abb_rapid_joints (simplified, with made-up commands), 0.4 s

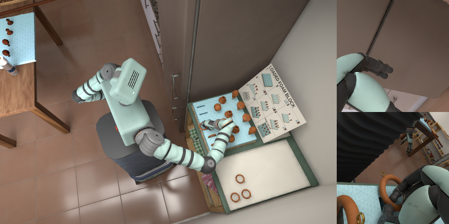R joints 53 54 -58 85 -95 95 59, 425 -196 881, -4 6 -100, -54 84 7, 1, tips 15 29 91, 15 47 92, 6 37 55. L joints -57 17 0 109 6 0 -6, 83 384 692, 17 29 -94, -98 8 -16, 81, tips 13 10 103, 18 -89 104, 3 -90 105. Torso joints 287. Base. Camera 24 -556 2216, 15 39 -91, 90 -43 -3
T_ROB_R: MoveAbsJ [53.5,54.1,-57.8,84.6,-95.4,94.7,59.2], v10, fine, tool0;
T_ROB_R: g_MoveTo 0.7;
T_ROB_R: Set_thumb [15.4,28.7,90.8];
T_ROB_R: Set_index [15.5,46.6,91.8];
T_ROB_R: Set_middle [5.7,37.4,55.4];
T_ROB_L: MoveAbsJ [-57.1,17.3,0.0,108.7,5.7,-0.3,-5.6], v10, fine, tool0;
T_ROB_L: g_MoveTo 80.6;
T_ROB_L: Set_thumb [12.8,10.3,103.3];
T_ROB_L: Set_index [17.8,-89.0,104.3];
T_ROB_L: Set_middle [3.4,-89.5,105.2];
Set_torso [287.0];
Set_base [0.0,0.0,0.0];

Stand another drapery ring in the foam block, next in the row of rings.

T_ROB_R: g_MoveTo 6.2;
T_ROB_R: Set_thumb [15.5,24.6,90.9];
T_ROB_R: Set_index [15.5,50.0,92.0];
T_ROB_R: Set_middle [5.7,37.4,55.3];
Set_base [-0.1,0.0,0.0];
